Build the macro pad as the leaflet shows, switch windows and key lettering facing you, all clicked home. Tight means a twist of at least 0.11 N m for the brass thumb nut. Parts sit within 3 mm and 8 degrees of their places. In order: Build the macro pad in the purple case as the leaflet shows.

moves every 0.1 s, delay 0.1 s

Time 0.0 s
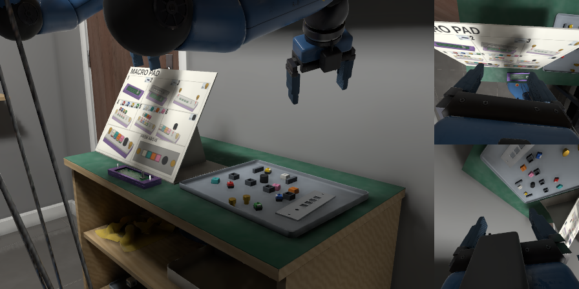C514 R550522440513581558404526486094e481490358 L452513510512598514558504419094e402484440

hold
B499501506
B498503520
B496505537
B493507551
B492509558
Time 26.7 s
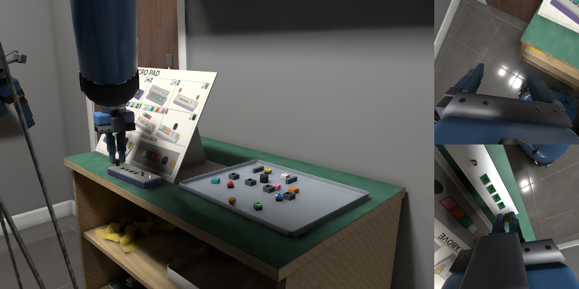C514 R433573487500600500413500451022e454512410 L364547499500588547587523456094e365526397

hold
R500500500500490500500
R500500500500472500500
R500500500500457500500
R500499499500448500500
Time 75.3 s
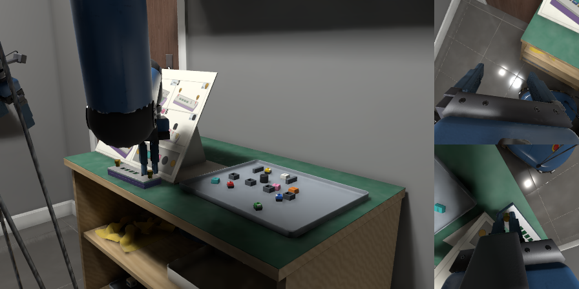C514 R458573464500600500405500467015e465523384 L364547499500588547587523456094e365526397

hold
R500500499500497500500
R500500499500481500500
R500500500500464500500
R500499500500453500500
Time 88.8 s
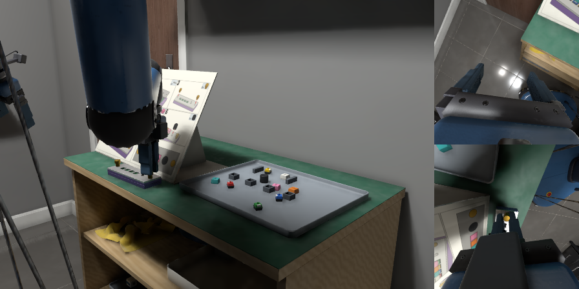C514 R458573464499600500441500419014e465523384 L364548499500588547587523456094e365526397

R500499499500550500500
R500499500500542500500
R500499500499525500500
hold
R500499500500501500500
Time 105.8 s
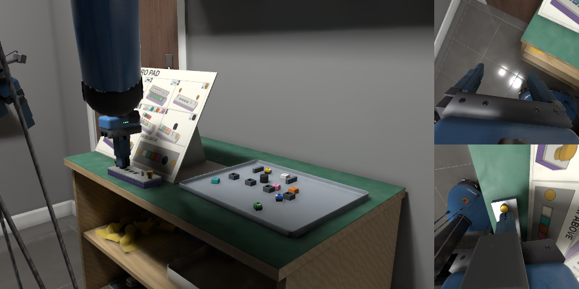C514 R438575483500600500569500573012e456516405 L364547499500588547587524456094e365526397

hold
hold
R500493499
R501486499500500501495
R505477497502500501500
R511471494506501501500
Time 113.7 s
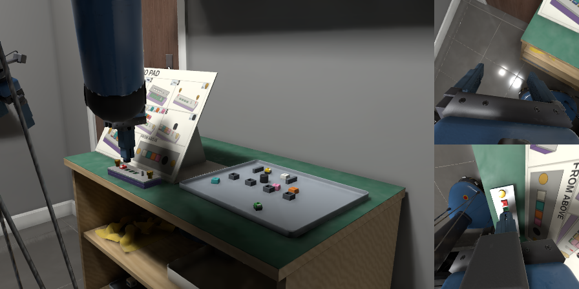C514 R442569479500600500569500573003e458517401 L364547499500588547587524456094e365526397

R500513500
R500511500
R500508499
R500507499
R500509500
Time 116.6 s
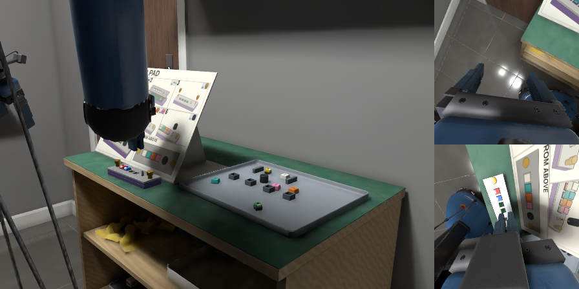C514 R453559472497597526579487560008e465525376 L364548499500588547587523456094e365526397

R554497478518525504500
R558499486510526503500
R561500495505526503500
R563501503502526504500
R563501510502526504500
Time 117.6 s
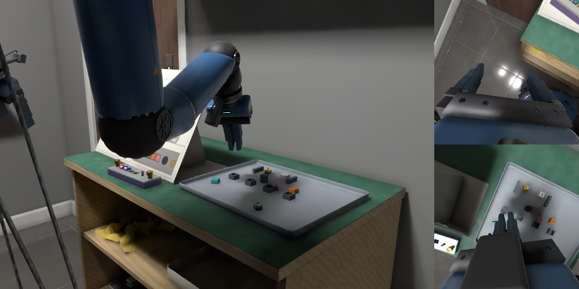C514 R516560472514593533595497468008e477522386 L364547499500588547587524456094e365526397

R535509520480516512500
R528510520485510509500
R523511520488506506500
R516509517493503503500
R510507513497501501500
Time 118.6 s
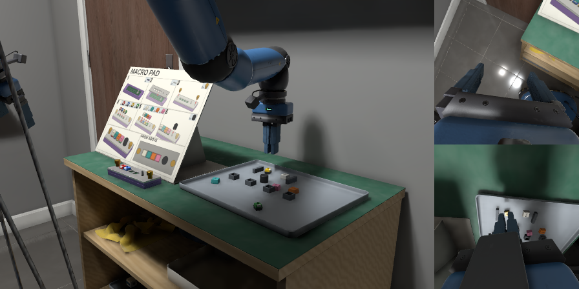C514 R535567486500600500585499448008e495503417 L364547499500588547587523456094e365526397

hold
hold
R499503499
R498507498
R497512496
R497516494
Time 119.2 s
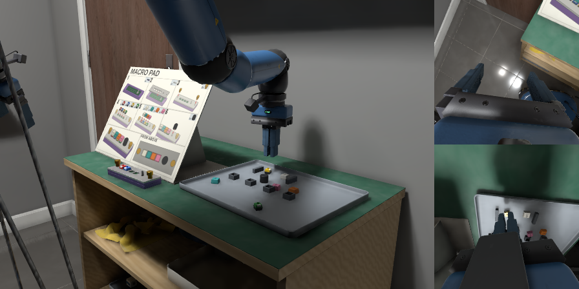C514 R534571485500600500585499448008e495504416 L364547499500588547587523456094e365526397

R497516495
R498513498
R499510499
R500507500501500500500
hold
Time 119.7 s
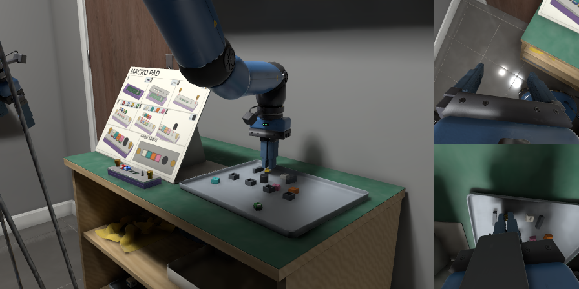C514 R533577484500600500585500448008e495505415 L364547499500588547587523456094e365526397

hold
R500500500
R500500500500500500492
hold
hold
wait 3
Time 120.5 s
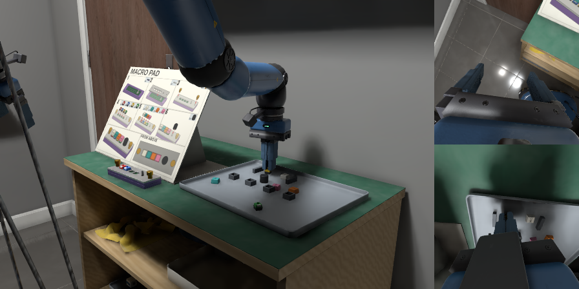C514 R533578484500600500585500448003e495505415 L364547499500588547587523456094e365526397

hold
hold
R500493500
R500485500
R496476498502501499500
R491471495505502498500
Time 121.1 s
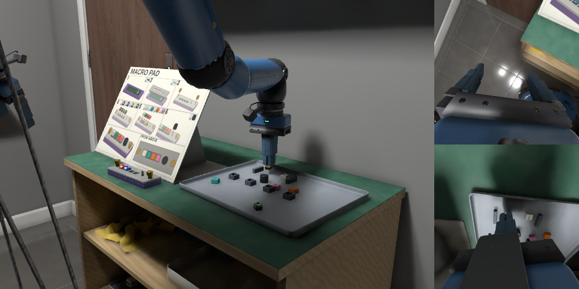C514 R533571484501600502585500447003e493507413 L364547499500588547587524456094e365526397

R483474490510506496500
R476479486515510494500
R470483482519515495500
R463487478524522498500
R457490475526527501500
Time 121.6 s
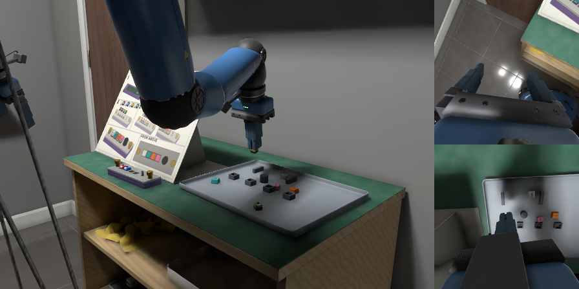C514 R519560476513594530570513430003e477522388 L364547499500588547587523456094e365526397

R453493471521529508500
R450496469515529514500
R447499469509528518500
R445501471505528521500
R444501476504528523500 L500500500
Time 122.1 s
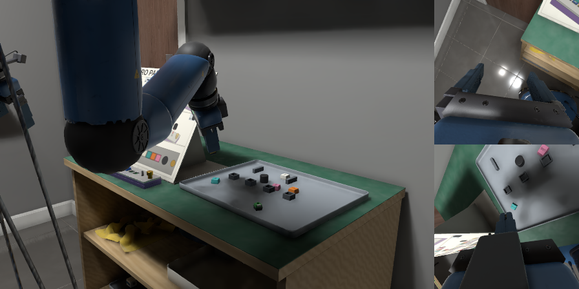C514 R491558459513588546517543412003e464525358 L364547499500588547587524456094e365526397

R444501482502526523500
R448501493499523521500
R454501505496522518500
R462502517490522515500
R468504528484522513500
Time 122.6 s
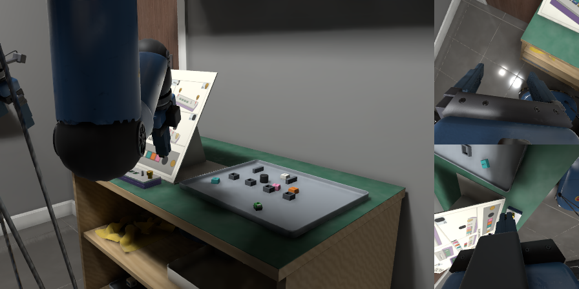C514 R465558458501592538462536415003e466526359 L364547499500588547587524457094e365526397

R470506538478525509500
R469508539475524505500
R469512531479516502500
R472516520487508500500
R479514509494503500500
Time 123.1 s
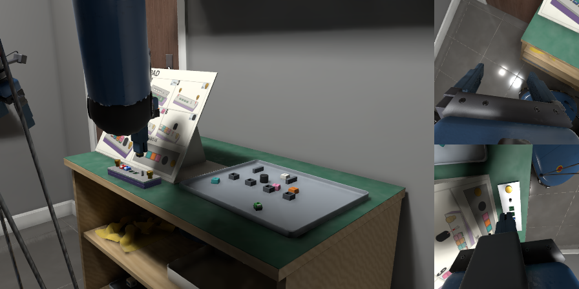C514 R448565476500600501432501427003e461520397 L364548499500588547587523456094e365526397

R488510501
R495505499
R499502499
R500501500500500500500
R500500500
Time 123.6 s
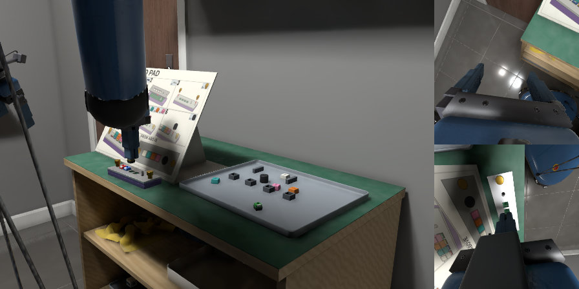C514 R445568476500600500432500427003e460519398 L364547499500588547587524456094e365526397

hold
hold
hold
R500504500
R500508500
R500511500
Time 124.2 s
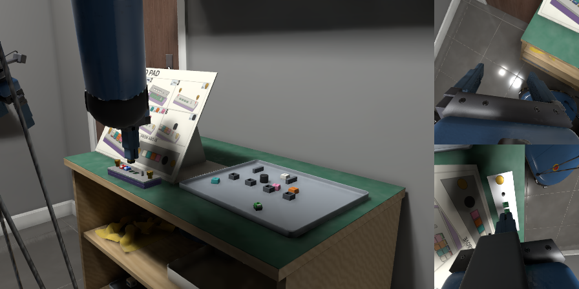C514 R445569476500600500432500427003e460519398 L364547499500588547587524456094e365526397

R500512500
R500511500
R500508500
R500507500
R500509500
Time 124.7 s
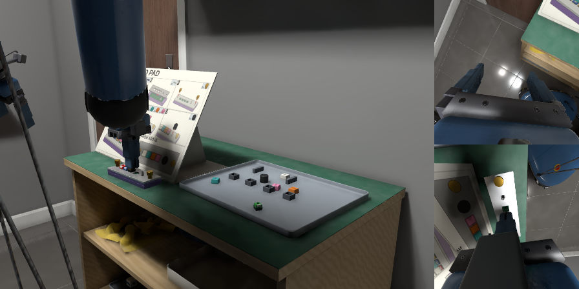C514 R445574476500600500432500427003e460519397 L364547499500588547587524456094e365526397

R500509500
R500509500
R500510500
hold
hold
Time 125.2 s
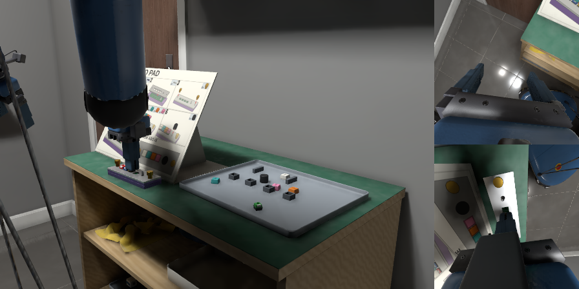C514 R445575476500600501432501427003e460519397 L364547498500588547587524457094e365526397

hold
hold
R500507500
R500504500
R500502500
R500500500499500500511
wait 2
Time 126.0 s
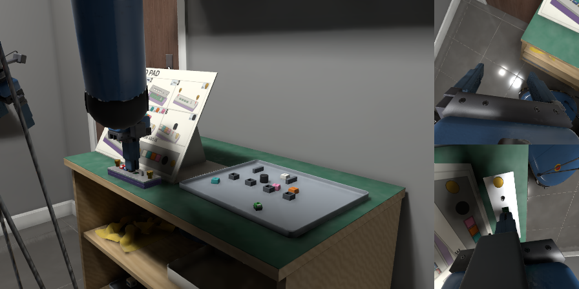C514 R445575476500600500432500427003e460519398 L364547499500588547587523456094e365526397

hold
hold
hold
hold
hold
hold
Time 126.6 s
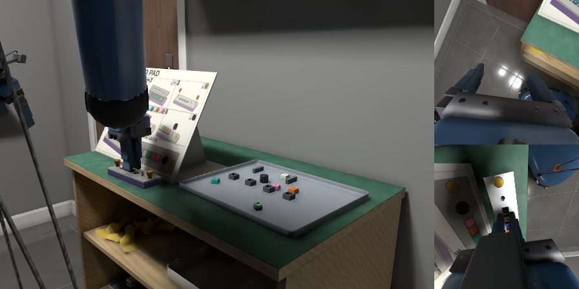C514 R445575476500600500432500427014e460519398 L364547499500588547587523456094e365526397

hold
R500493500
R500485500501500500495
R504475498504500500500
R511470495508498501500
R523473490516493501500
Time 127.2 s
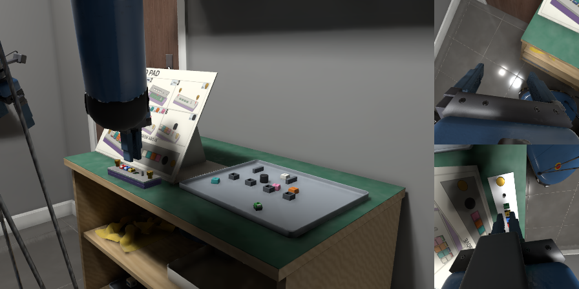C514 R447565475499600506432504426008e461521394 L363548499500588547587523456094e365526397

R535479484524488500500
R546486479527484495500
R552492475526481489500
R554496471516481485500
R554499469504482482500
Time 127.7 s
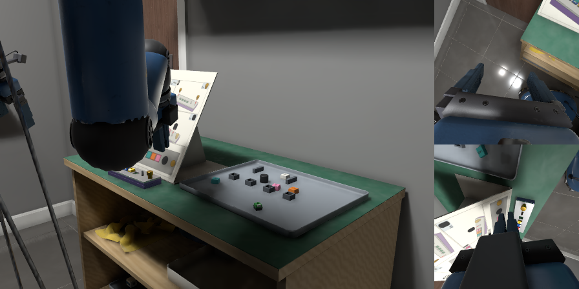C514 R472558463502589546460543419008e466526359 L364547499500588547587524456094e365526397

R554501469498482481500
R555502468495482482500
R555502467490482484500
R554502465484481487500
R553506463475480494500
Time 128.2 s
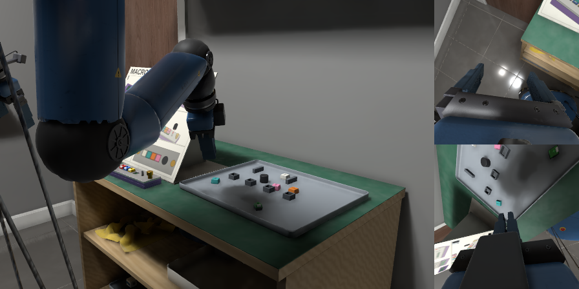C514 R501558445514592536504536407008e461525353 L363547499500588547587523456094e365526397

R550510462470481502500
R544514466474486507500
R536517472481492508500
R524516481490496505500
R514512489496499502500
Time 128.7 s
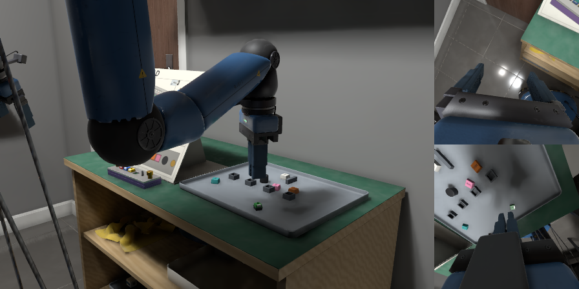C514 R522566429500600501525501403008e471525369 L364548499500588547587523456094e365526397

R506506495
hold
hold
hold
hold
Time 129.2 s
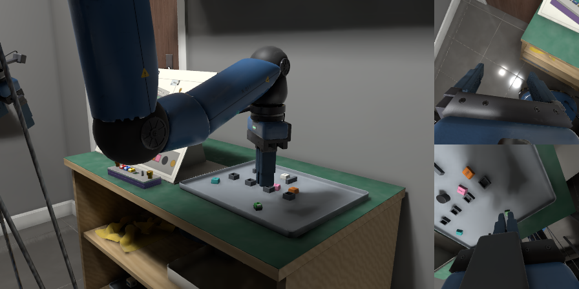C514 R523567428500600500525500403008e471525370 L364548499500588547587523456094e365526397

hold
hold
R498503500
R497507499
R496512499
R494516499
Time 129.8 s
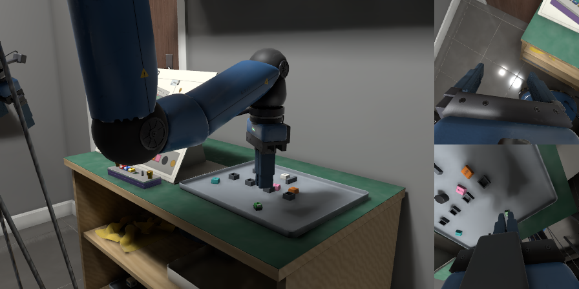C514 R523569428500600500524500403008e470525369 L364547499500588547587523456094e365526397

R495516498
R497513499
R499510500
R500507500
hold
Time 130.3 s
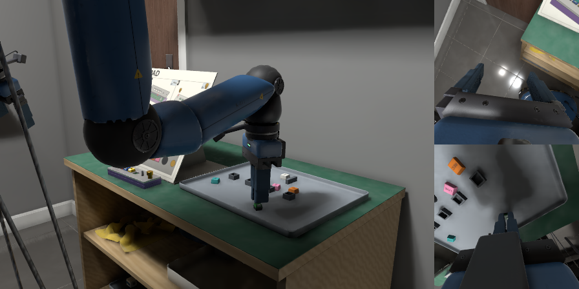C514 R521577428500600500525500403008e469526367 L364547499500588547587523456094e365526397

R500501500
R500500500500500500492
hold
hold
hold
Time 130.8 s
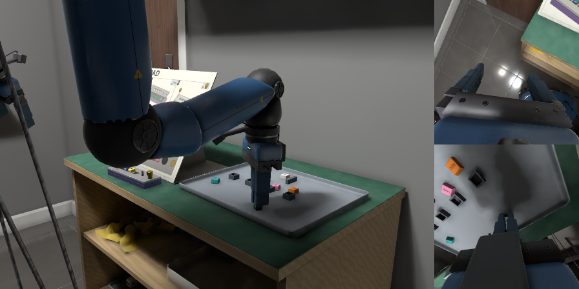C514 R521577428500600500525500403003e469526367 L364547499500588547587523456094e365526397

hold
hold
R500493500
R500485500501500499500
R497475502503501498500
R493468505505502496500
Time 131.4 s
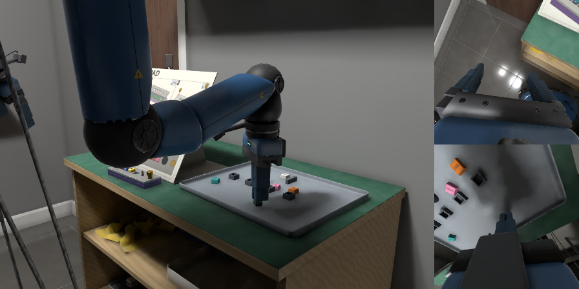C514 R521573428501600501524501403003e468526367 L364547499500588547587524456094e365526397

R484468511511506492500
R474473517518510491500
R462482523525515493500
R453489528528518498500
R448494530522519506500
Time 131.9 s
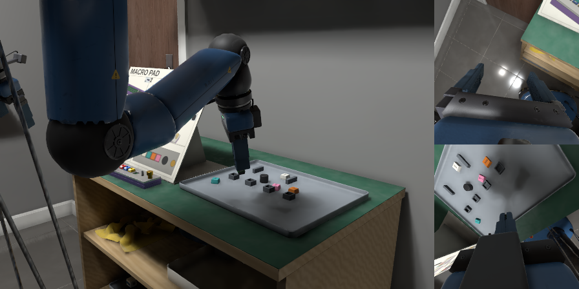C514 R507559437517594529507529404003e458524350 L364548499500588547587524456094e365526397

R446498531514519514500
R446500533509519518500
R447501534506518519500
R448501534501518519500
R449502534494519518500
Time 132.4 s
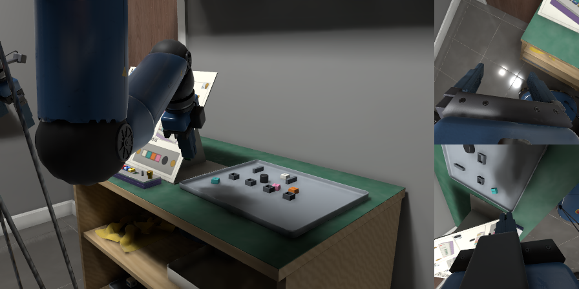C514 R478558454507590544464543417003e465525353 L364547499500588547587524456094e365526397

R451506533481521514500
R452510530471520509500
R458513526473514504500
R466515521480508501500
R477514513489504500500
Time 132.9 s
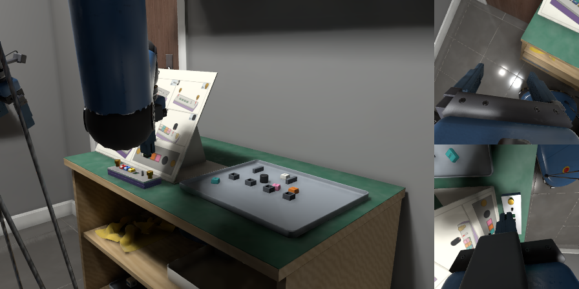C514 R454564470500600507433505426003e462522391 L364548499500588547587524456094e365526397

R487510506
R494505501500500501500
R498501500
R500500501500500500500
hold
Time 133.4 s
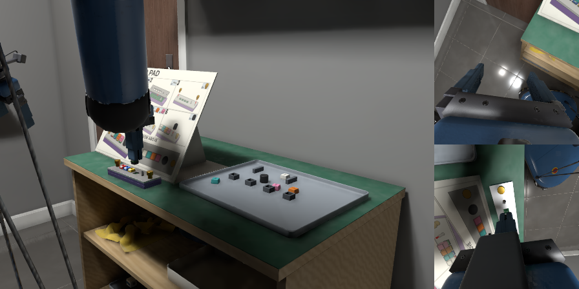C514 R448567473500600500432500427003e461520395 L364547499500588547587524456094e365526397

R500500500
hold
hold
hold
R501504500
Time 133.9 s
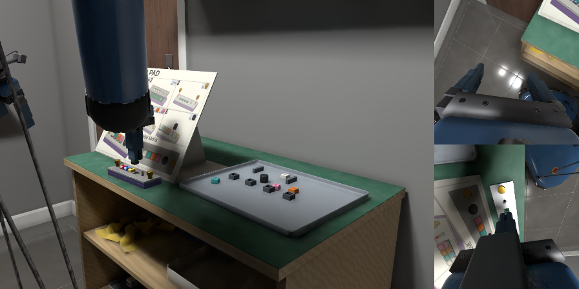C514 R448567473500600500432500427003e461520395 L364547499500588547587523456094e365526397

R501508500
R500512500
R500513500
R500511500
R500508500
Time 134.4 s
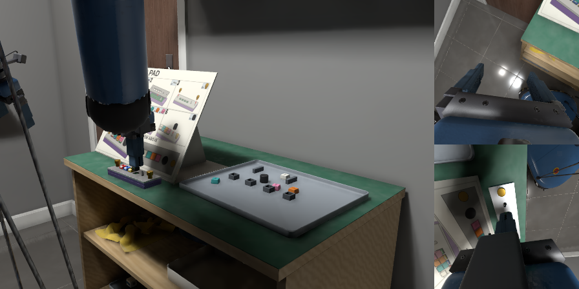C514 R449573473500600500432500427003e461521394 L364547499500588547587523456094e365526397

R500507499
R500509500
R500508500
R500510500
hold
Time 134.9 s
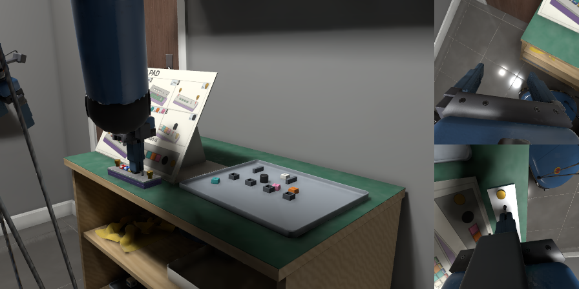C514 R449575473500600501432501427003e461520394 L364547499500588547587524456094e365525397

hold
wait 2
R500510500
hold
hold
R500507500
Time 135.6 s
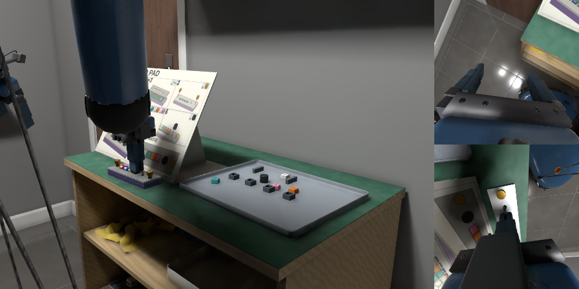C514 R449575473500600501432501427003e461521394 L363547498500588547587524457094e365526397

R500504500
R499502500
R499500500500500500511
hold
hold
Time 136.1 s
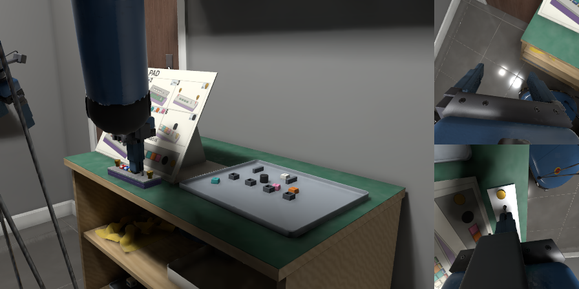C514 R449575473500600500432500427003e461521394 L364547499500588547587524456094e365526397

hold
R500499500
hold
hold
R500500500
hold
